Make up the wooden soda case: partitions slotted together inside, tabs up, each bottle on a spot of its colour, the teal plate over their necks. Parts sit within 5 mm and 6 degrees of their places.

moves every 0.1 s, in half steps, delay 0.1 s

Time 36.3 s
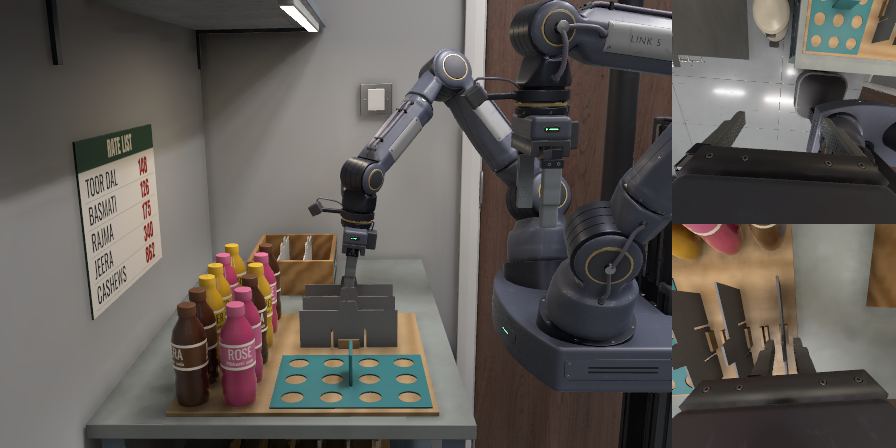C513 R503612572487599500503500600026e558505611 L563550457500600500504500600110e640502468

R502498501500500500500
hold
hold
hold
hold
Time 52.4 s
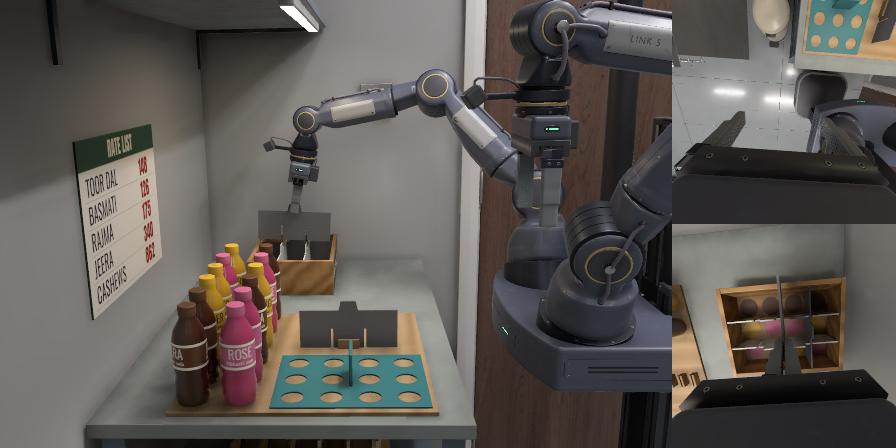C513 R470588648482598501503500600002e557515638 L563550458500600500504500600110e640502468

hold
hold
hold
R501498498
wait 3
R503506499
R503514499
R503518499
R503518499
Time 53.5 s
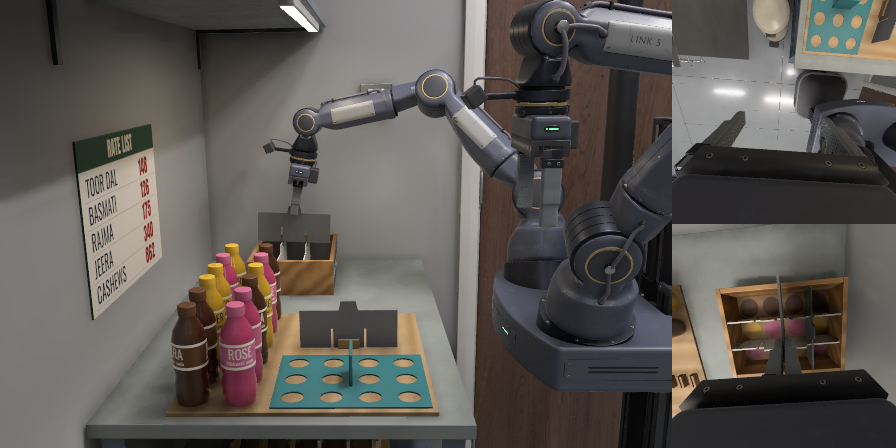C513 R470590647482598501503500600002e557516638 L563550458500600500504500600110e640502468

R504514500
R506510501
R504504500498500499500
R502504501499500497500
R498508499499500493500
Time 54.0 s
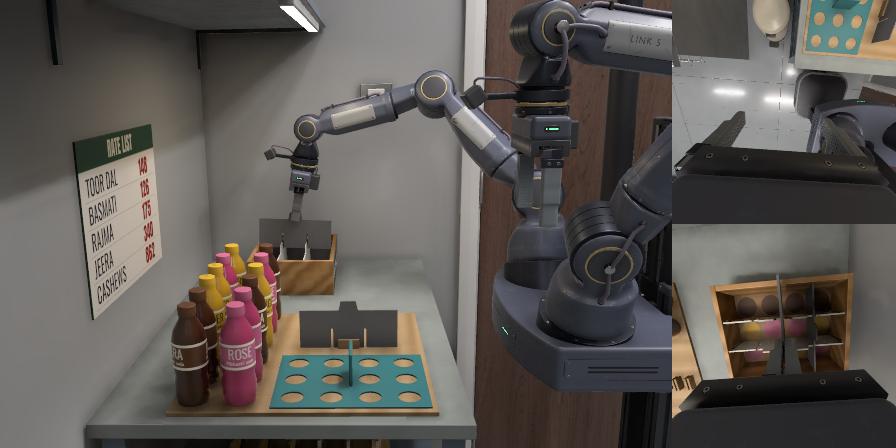C513 R471593647482598500503500600002e556517638 L563550458500600500504500600110e640502468

R497512501499500493500
R498514499500500496500
R499514502
R500516500
R502520501
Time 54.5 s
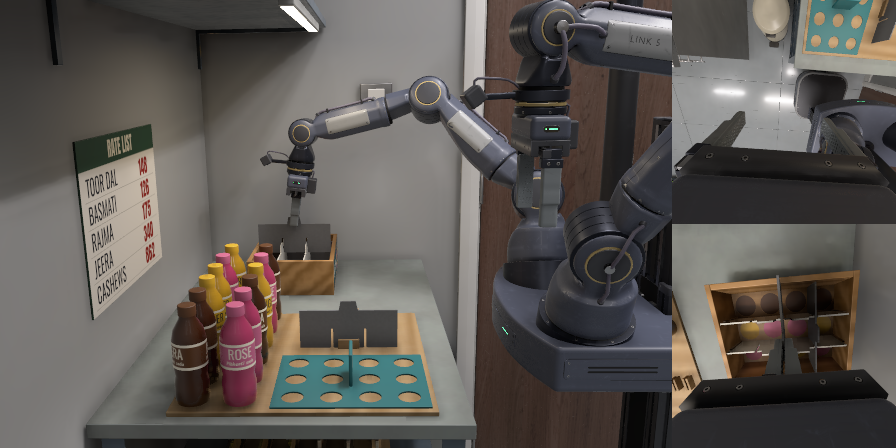C513 R470597647486599500503500600002e553520638 L563550458500600500504500600110e640502468

R503522499
R502524501
R502526501
R502526501
R501530498
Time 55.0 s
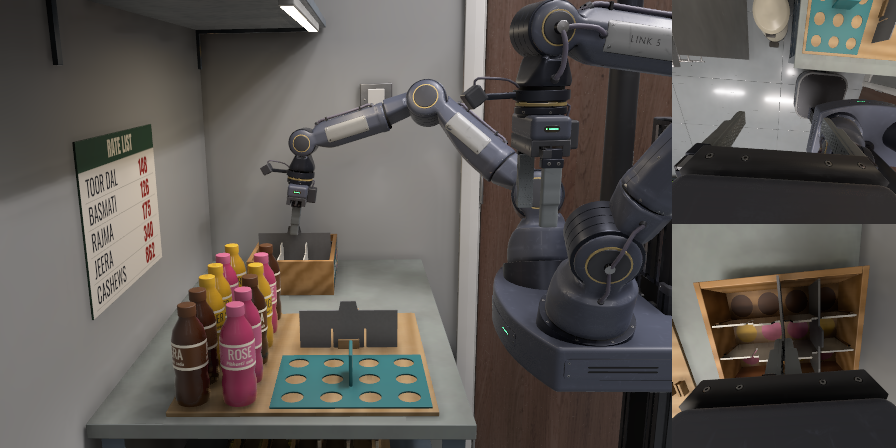C513 R470603647486599500503500600002e552521638 L563550458500600500504500600110e640502468

R501534498
R501536498
R502528501
R502516501
hold
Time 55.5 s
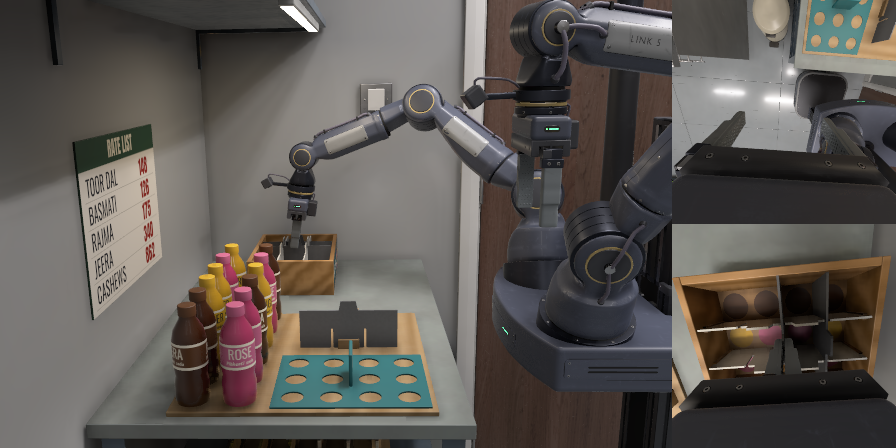C513 R470611647486599500503500600002e550524639 L563550458500600500504500600110e640502468

hold
R503502499500500500524
hold
hold
hold
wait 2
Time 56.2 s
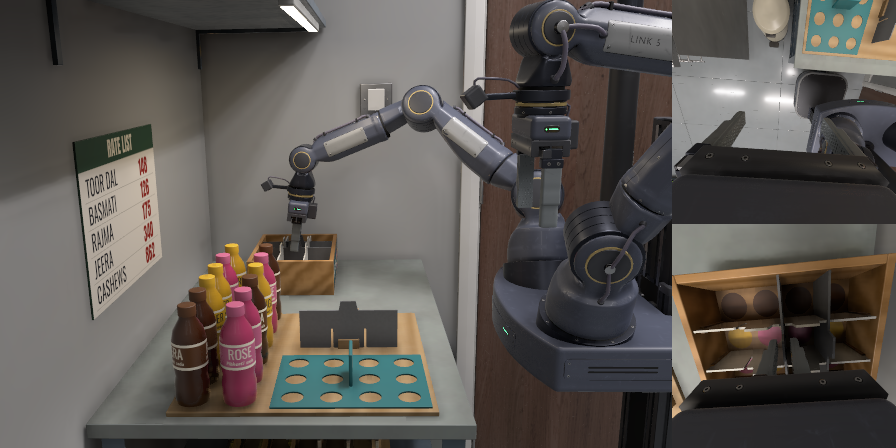C513 R470612647486599500503500600026e550524639 L563550458500600500504500600110e640502468

R502496501
hold
R500484500
R501462498
R505442489
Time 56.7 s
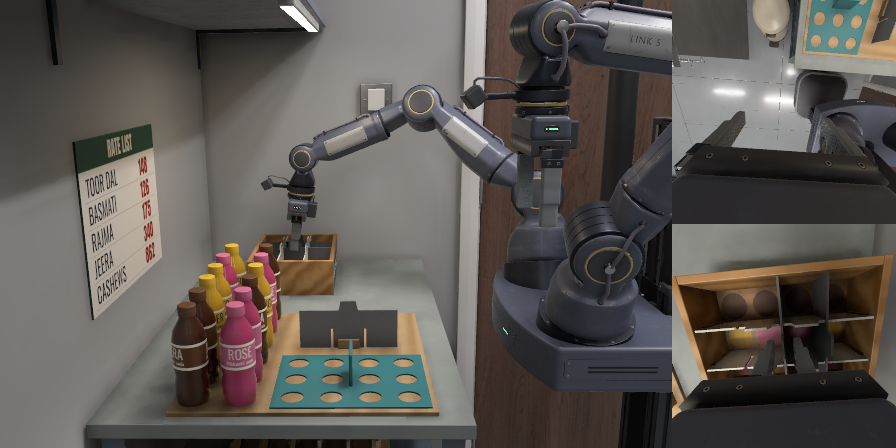C513 R470609647486599500503500600026e551523639 L563550458500600500504500600110e640502468

R509436478
R514446453
R522466428
R530486408
R533492396e519468471
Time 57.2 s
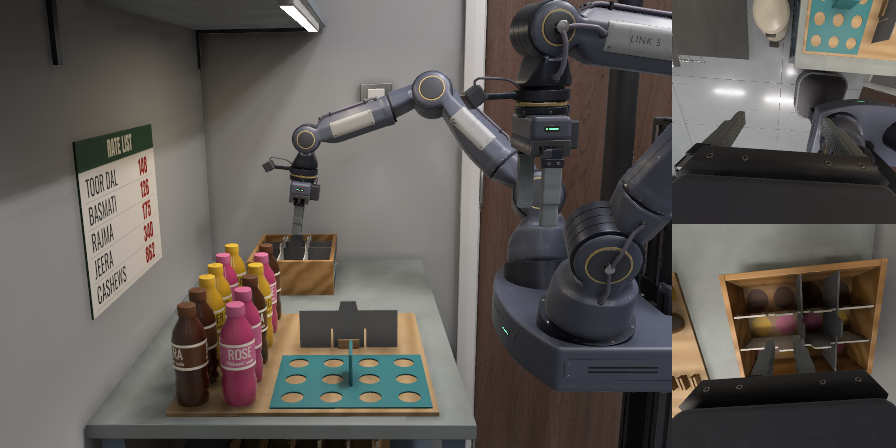C513 R473598634486599500503500600026e556514633 L563550458500600500504500600110e640502468

R535496388e515470469
R534496385e511474465
R536496386
R534496390
R535496388
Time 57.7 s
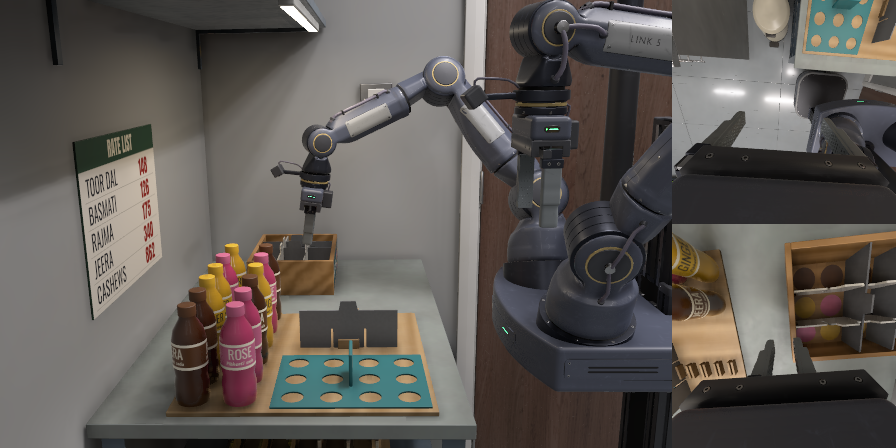C513 R482597605486599500503500600026e559507624 L563550457500600500504500600110e640502468

R534498390
R535498388
R534496390
R535496388
R537496389
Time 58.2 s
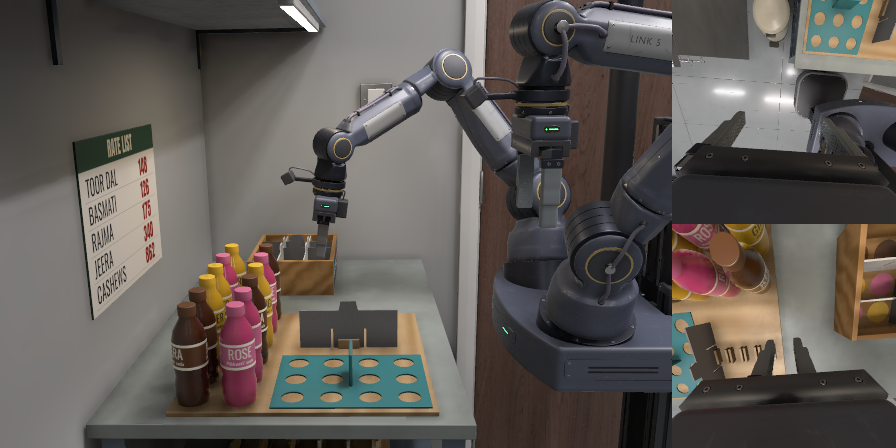C513 R490597576486599500503500600026e559504612 L563550457500600500504500600110e640502468

R537496389
R535496388
R534496390
R533496392
R531502401
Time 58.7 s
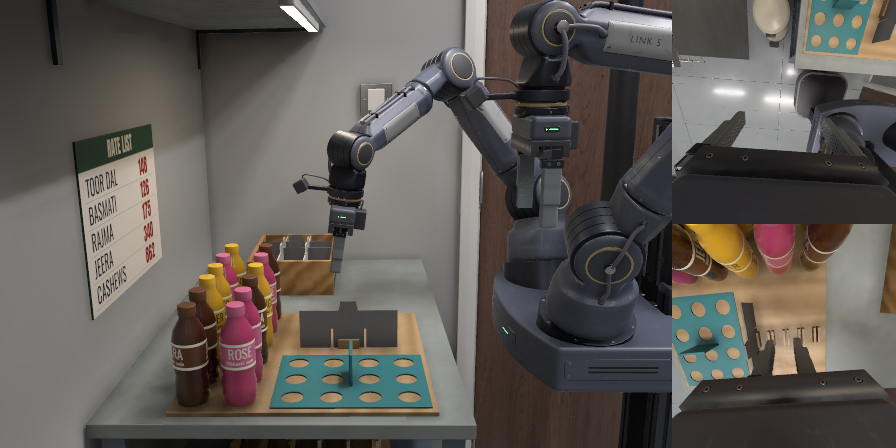C513 R498596547486599500503500600026e557505596 L563550457500600500504500600110e640502468

R526514419e488516452
R520524445
R511530472
R505526489500498500500
hold
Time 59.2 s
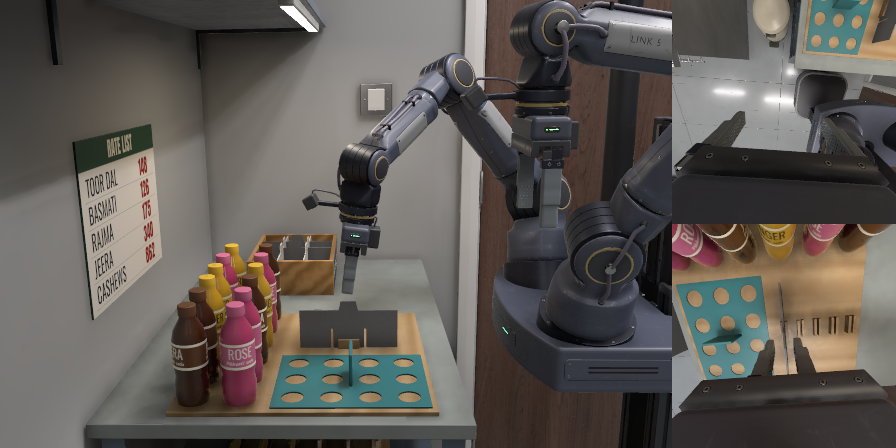C513 R502602534486599501503500600026e555508587 L563550457500600500504500600110e640502468

hold
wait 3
R503500504
R502500505
hold
hold
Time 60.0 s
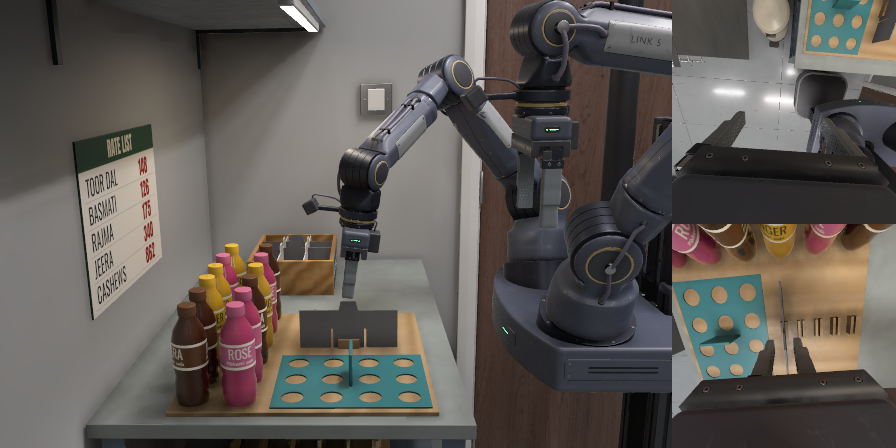C513 R502603534486599501502500600026e555508587 L563550457500600500504500600110e640502468

hold
R502516501
R504536502
R503544504
R501538503
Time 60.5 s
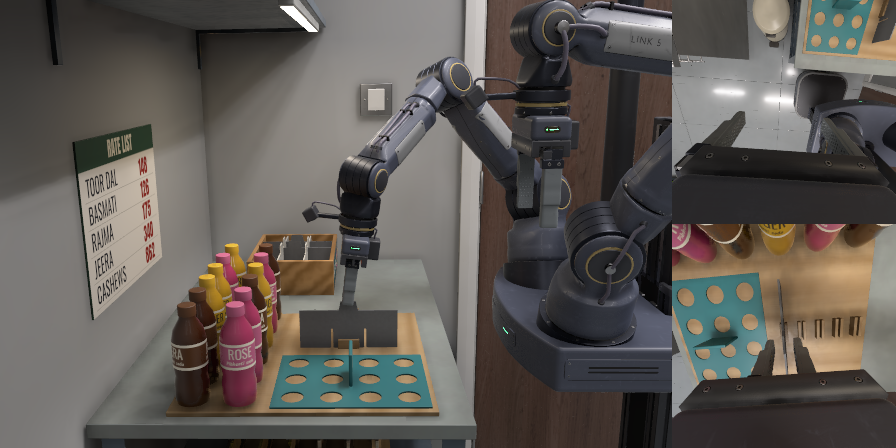C513 R502608534486599501502500600026e553510586 L563550457500600500504500600110e640502468

R501522503
hold
hold
R504496502499500502474
hold
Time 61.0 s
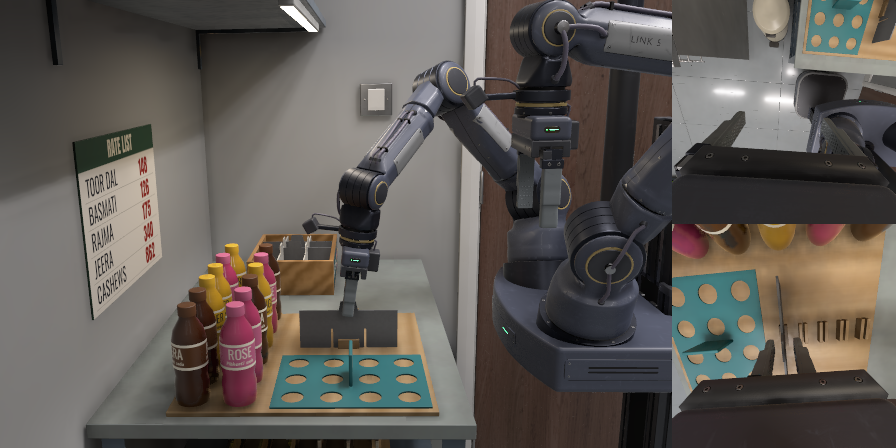C513 R502611534486599500502500600026e552511585 L563550457500600500504500600110e640502468

hold
hold
hold
hold
hold
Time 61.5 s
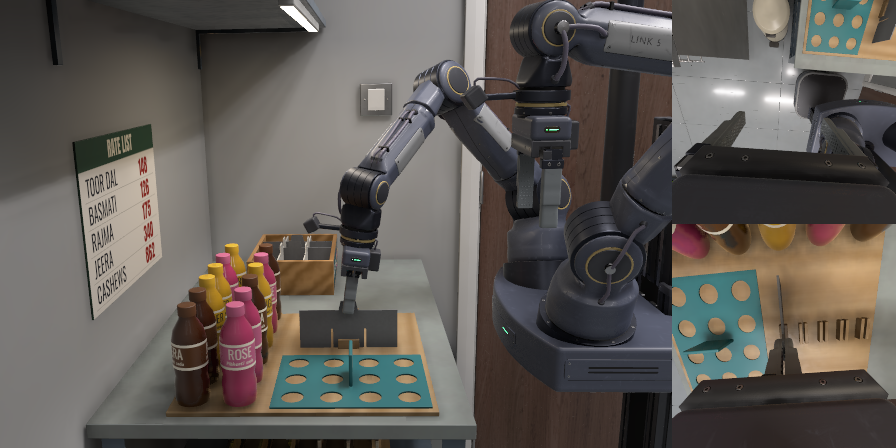C513 R502611534486599500502500600002e552511585 L563550457500600500504500600110e640502468

hold
R501480503
R501458503
R503440504
R503436508
R502442523
R499448542
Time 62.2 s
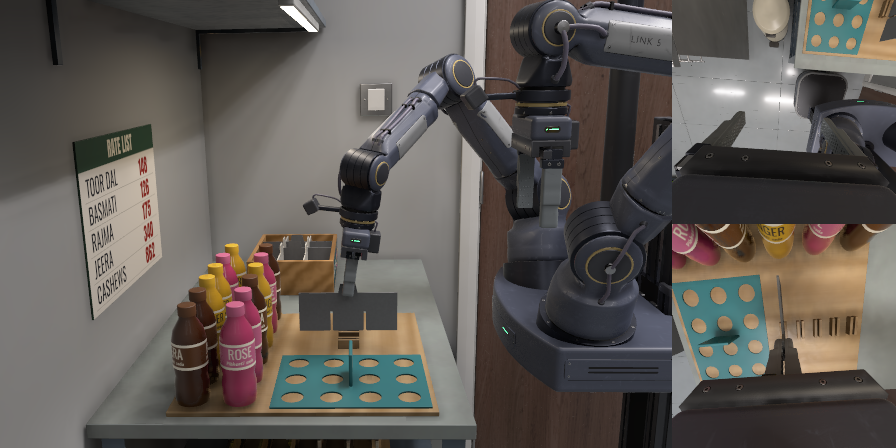C513 R502600535486599500502500600002e557506589 L563550457500600500504500600110e640502468

R496462572
R493474595
R490482611
R486482614
R481482611501502503500
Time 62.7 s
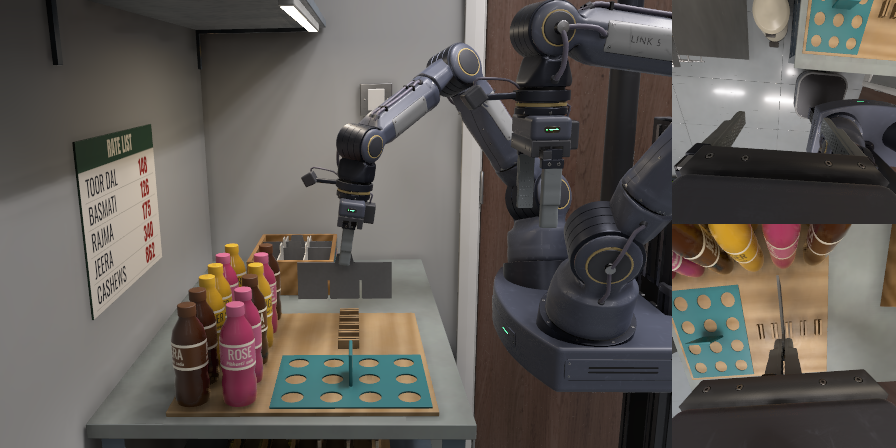C513 R500592556486599500502500600002e563501605 L563550457500600500504500600110e640502468

R479484610
R475484610501500503500
R472482611
R467482608
R464482609501500503500
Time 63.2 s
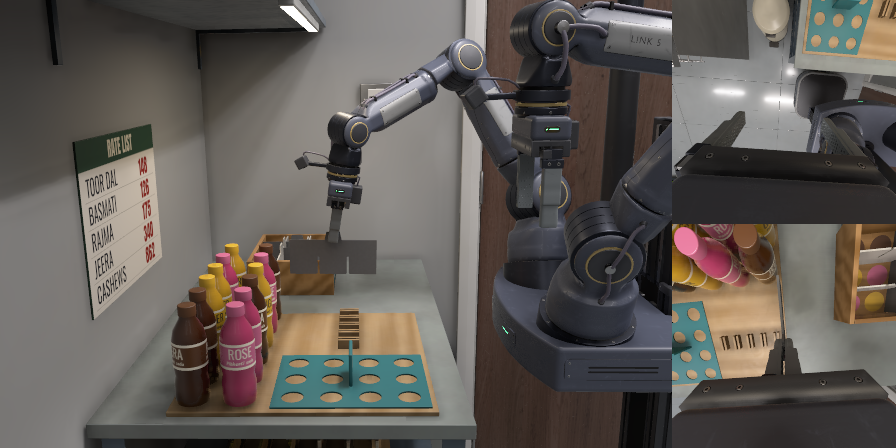C513 R493588584484599500503500600002e567500618 L563550457500600500504500600110e640502468

R460482608
R458482604501502503500
R454482602501502503500e487518536
R453484600
R449484600501500503500
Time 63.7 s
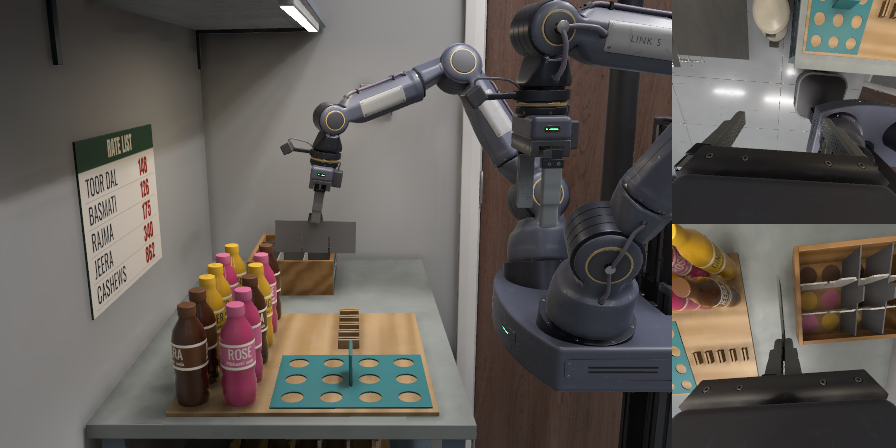C513 R482584611482598501503500600002e566504627 L563550457500600500504500600110e640502468

R447486594
R456496576
R464508560
R478520536
R488526519499500502500
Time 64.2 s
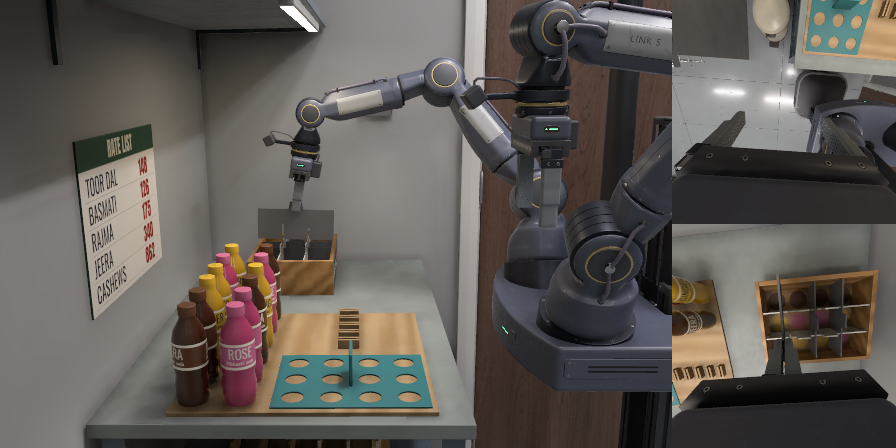C513 R471583631482598501503500600002e558511631 L563550458500600500504500600110e640502468

R496522507
R501518503
hold
hold
hold
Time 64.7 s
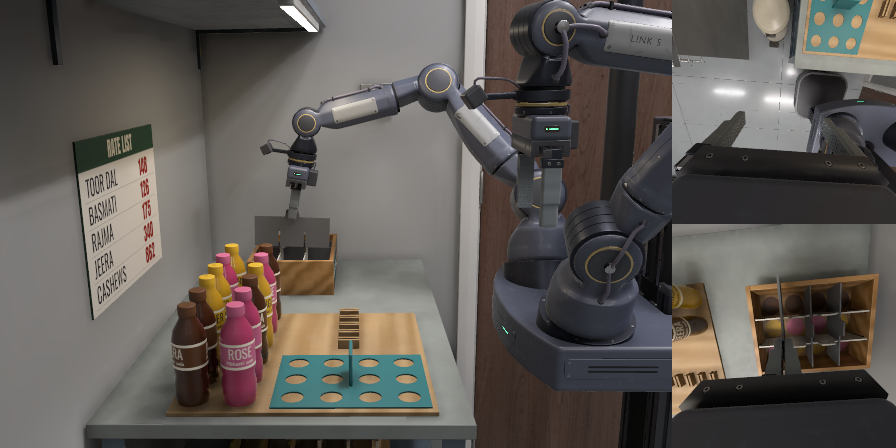C513 R470588632481598500503500600002e557512632 L563550458500600500504500600110e640502468

hold
hold
R501498498
R502498496
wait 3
R502506501
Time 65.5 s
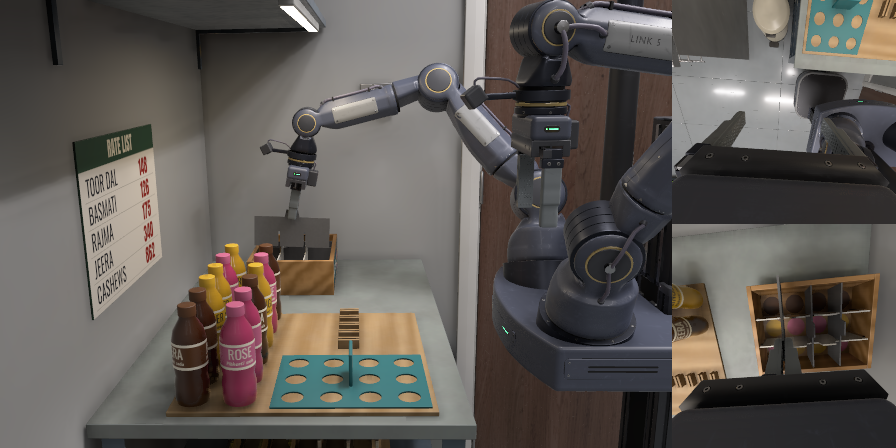C513 R470588632481598500503500600002e557512632 L563550458500600500504500600110e640502468

R502512501
R503518499
R503516499
R504514500
R506508501
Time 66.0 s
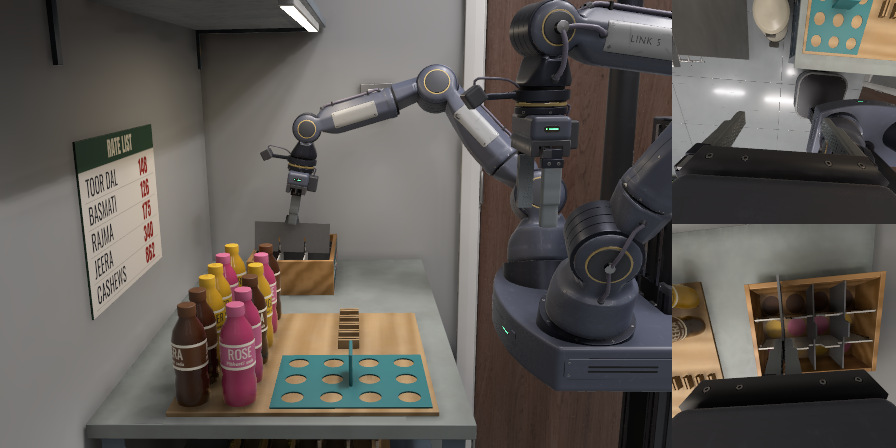C513 R470592632481598500503500600002e556513632 L563550458500600500504500600110e640502468

R506506501501500498500
R502504501500500496500
R498508499499500493500
R498512499499500493500
R498514499
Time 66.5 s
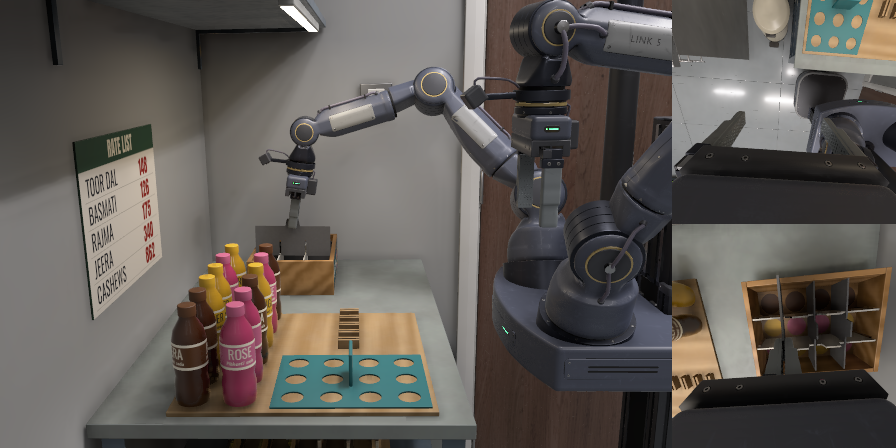C513 R470594632485599500503500600002e554515632 L563550458500600500504500600110e640502468

R500516500
R502516501
R502518501
R502520501
R502526501
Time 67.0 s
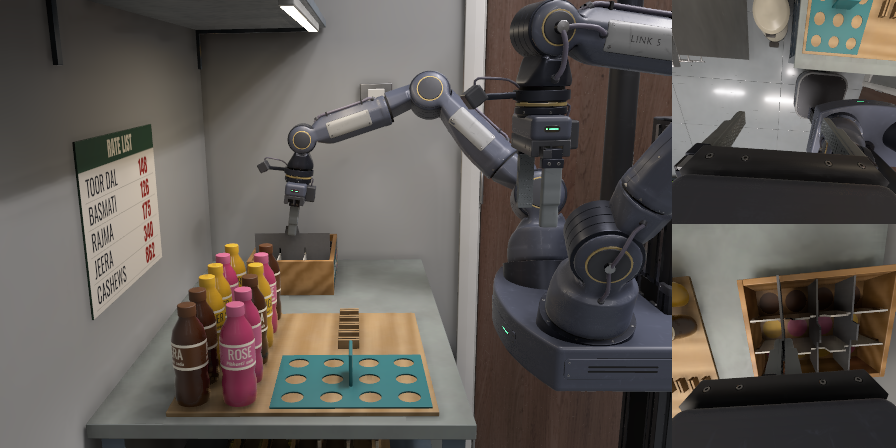C513 R470599632486599500503500600002e552517632 L563550458500600500504500600110e640502468

R502526501
R502526501
R502528501
R502534501
R502536501
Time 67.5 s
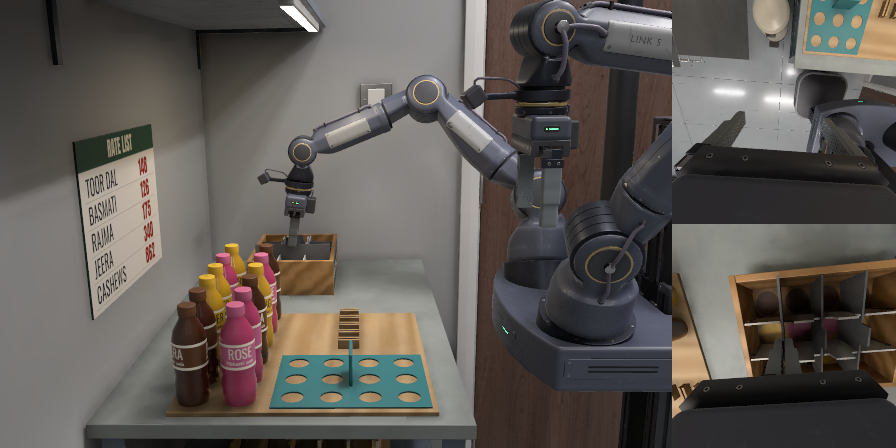C513 R469607632486599500503500600002e550519632 L563550458500600500504500600110e640502468

R502530501
R503518499
hold
hold
hold
R502498501500500500524
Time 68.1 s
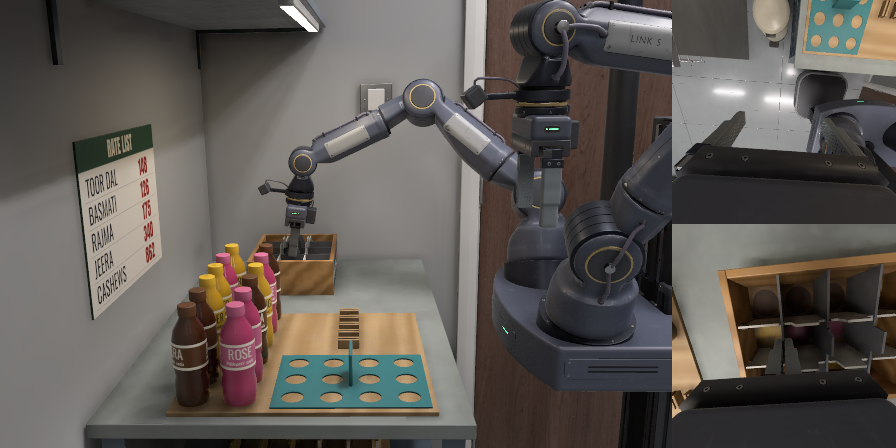C513 R470611632486599500503500600002e549520633 L563550458500600500504500600110e640502468

hold
hold
hold
hold
hold
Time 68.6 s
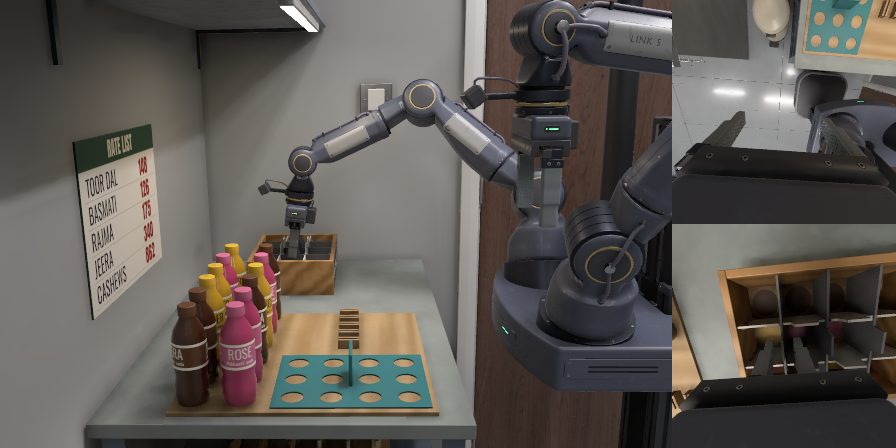C513 R469611632486599500503500600026e549521633 L563550458500600500504500600110e640502468

R501486498
R502462496
R499440484
R497434465501498503500
R492440436500496509519
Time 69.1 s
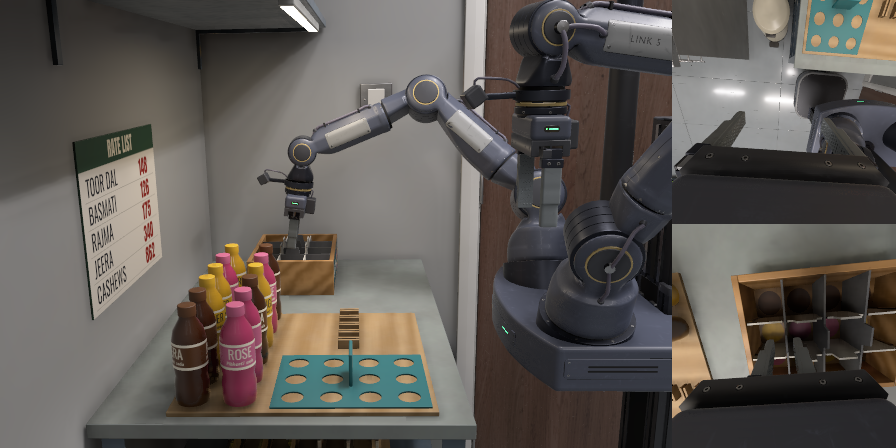C513 R469602628485599500503500600026e551517630 L563550458500600500504500600110e640502468

R489448410499492515500
R484452392498488521500
R484454387499484524500
R484454387499484524500
R483454385497484523500
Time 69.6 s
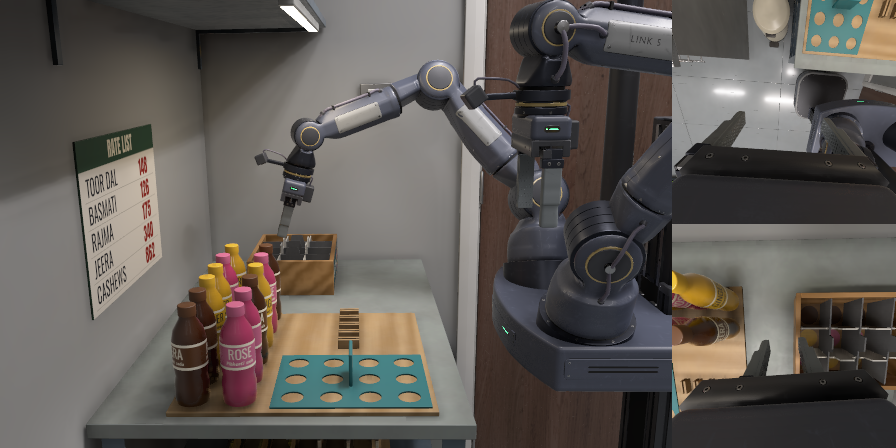C513 R465589602468595498492500600045e556509622 L563550457500600500504500600110e640502468

R483456385497486523500
R482454387497486525500
R488462398497488521500
R490478417496490513500e494502475
R493500441496494507500
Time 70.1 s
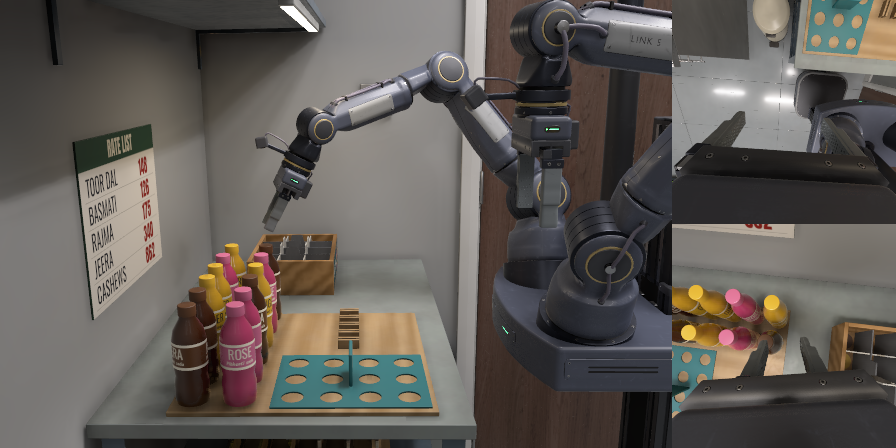C513 R460580575453588491481500598045e556506612 L563550457500600500504500600110e640502468

R495522469498498504500
R500524487
R502514496
hold
hold
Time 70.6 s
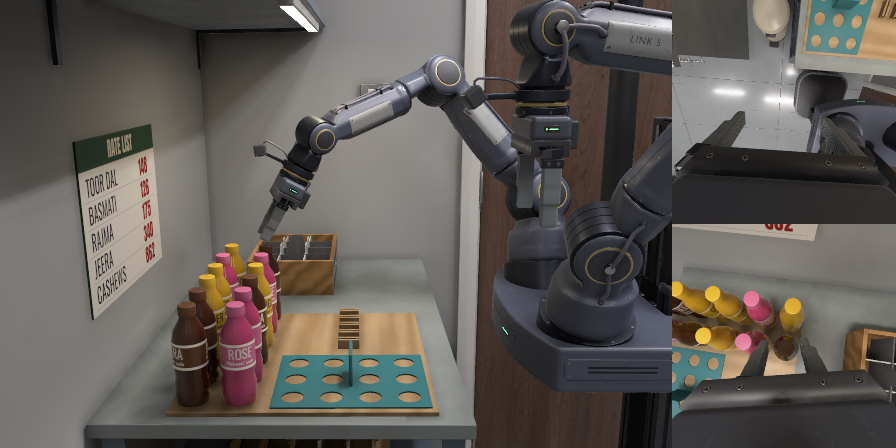C513 R459584571451587490480500598045e554508610 L563550457500600500504500600110e640502468

hold
hold
hold
R503498504
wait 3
R502516501
R504534502
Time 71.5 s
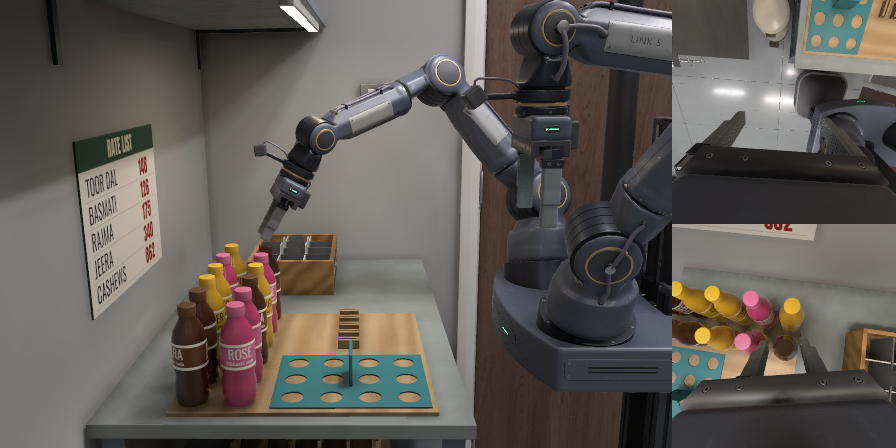C513 R459584571451587490480500598045e554508610 L563550457500600500504500600110e640502468

R503542504
R503536504
R502522501
hold
hold
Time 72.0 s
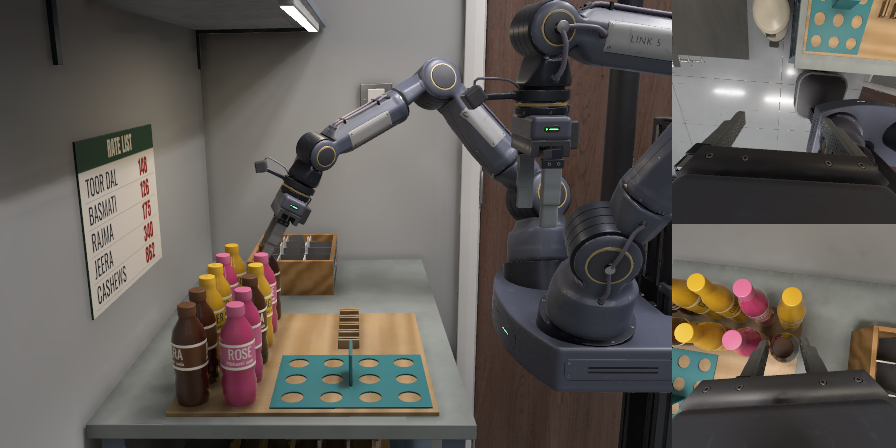C513 R459593571451587490480500598045e552510609 L563550457500600500504500600110e640502468

R504498502500500500478
hold
hold
hold
hold
hold
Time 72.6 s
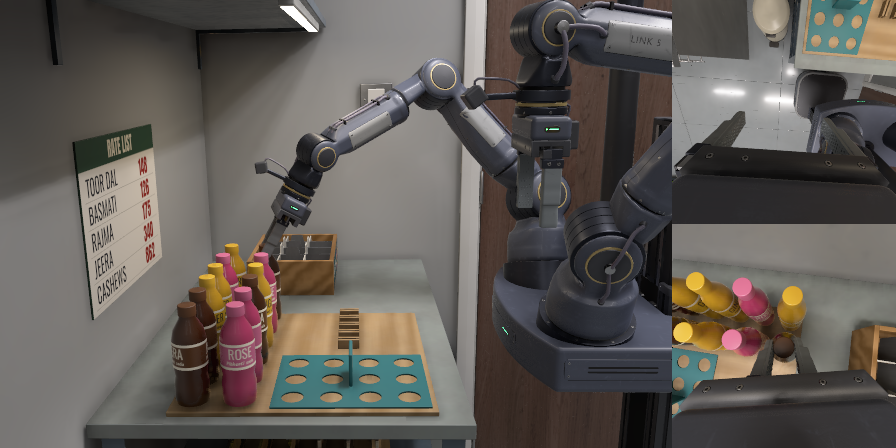C513 R460593571452587490480500598028e552510609 L563550457500600500504500600110e640502468

hold
R502498501500500500494
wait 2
R501478503499500502490
R501458507
R501444516
R500444531500502500500
R499446557500506500500
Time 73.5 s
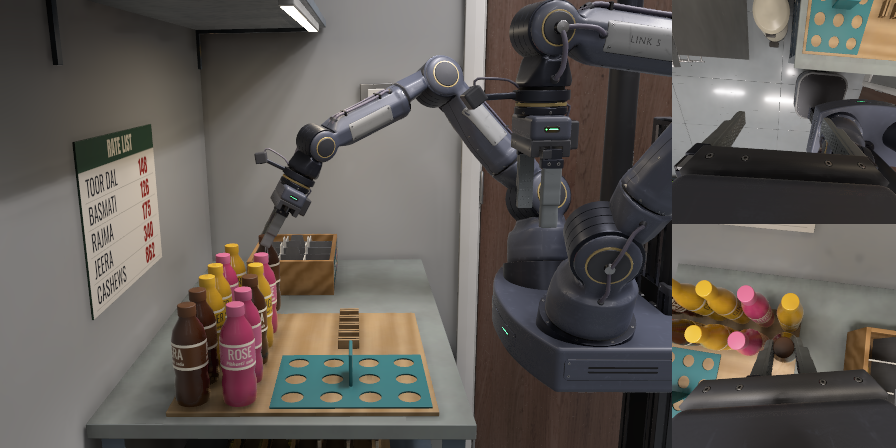C513 R459585573451587490480500598028e555507611 L563550457500600500504500600110e640502468

R497448583500510500500
R495452600499516502500
R494452606499520502500
R496456607502522501500
R496458607500522500500
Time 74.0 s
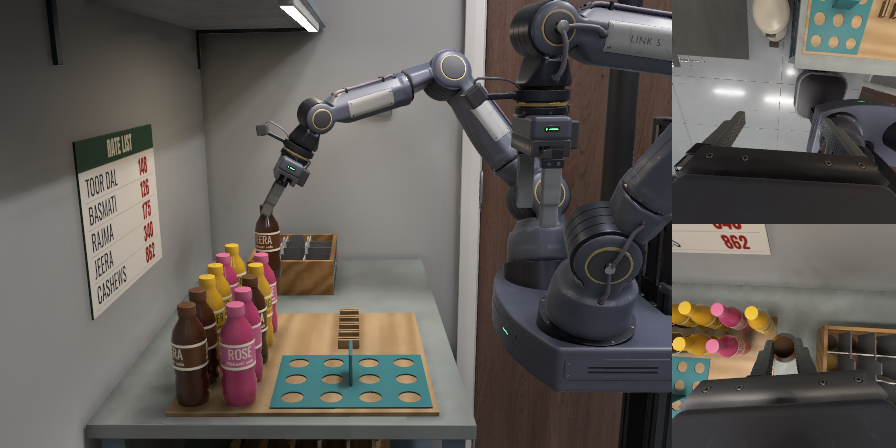C513 R458573595450587496492501600028e561504620 L563550457500600500504500600110e640502468

R496464612500524500500
R495468614500524500500
R496474612502524501500
R495478614502524501500
R494484611500524500500
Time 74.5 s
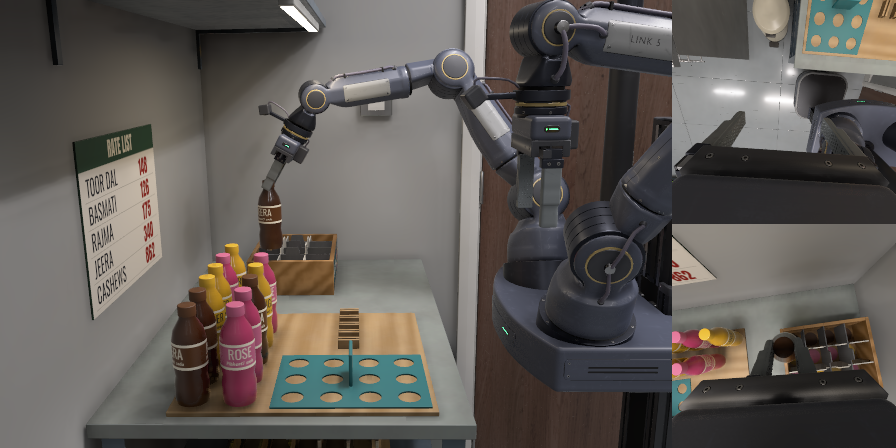C513 R457565624451587507513500599028e563505626 L563550458500600500504500600110e640502468

R495488614500524500500
R495490614500524500500
R496488616501524503500
R495490614499522502500
R496490607502520501500
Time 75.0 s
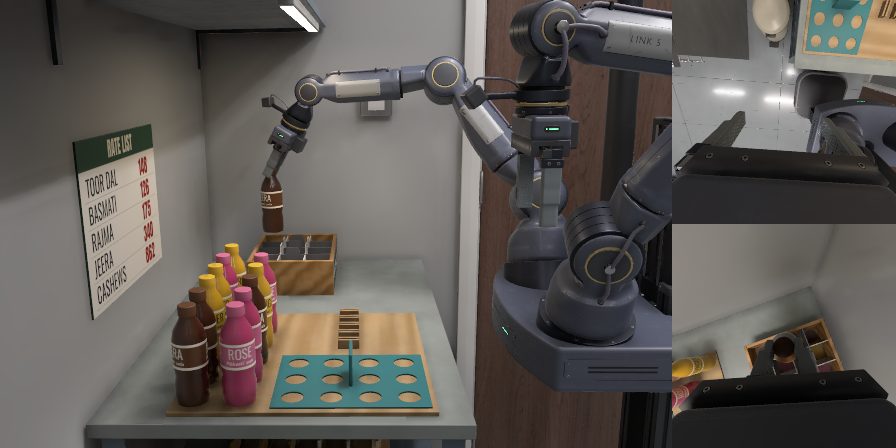C513 R455563653453587516534500594028e560510632 L563550458500600500504500600110e640502468

R498500590500514500500
R500510569
R501522543
R501526521502502501500
R502516505
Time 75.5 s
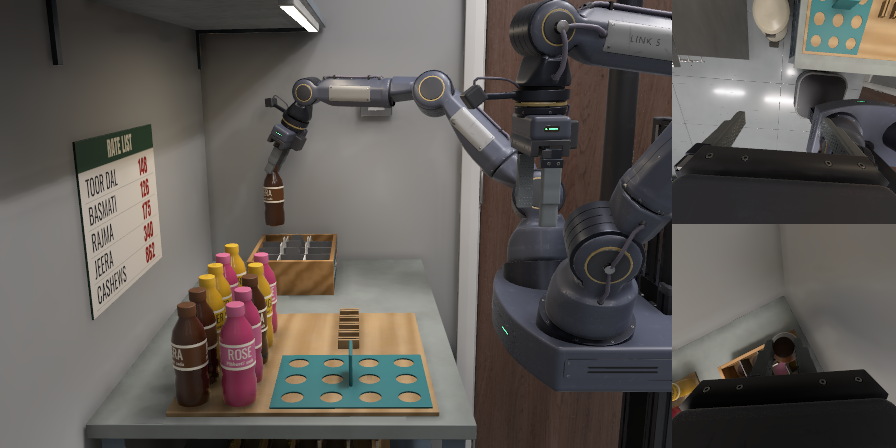C513 R455566671455587520541501591028e556516636 L563550458500600500504500600110e640502468

R502504501
hold
hold
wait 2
R504496497
hold
